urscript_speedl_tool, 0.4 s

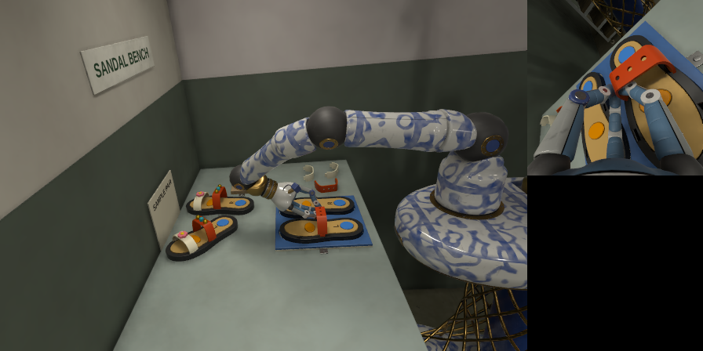R 111 570 894, 85 52 2, -50 82 -30, 0, tips 0 -7 146, 9 5 147, -6 4 146. Base. Camera 638, -4 44 90, 100 9 0

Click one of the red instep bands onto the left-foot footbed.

speedl(in_tool([-0.003, 0.005, 0.005, -0.02, 0.01, 0.00]), a=5)
rq_move(244)
set_thumb([0.003, -0.002, 0.002])
set_index([0.000, 0.000, 0.000])
set_middle([0.000, 0.002, 0.000])
set_base([0.000, 0.000, 0.000])
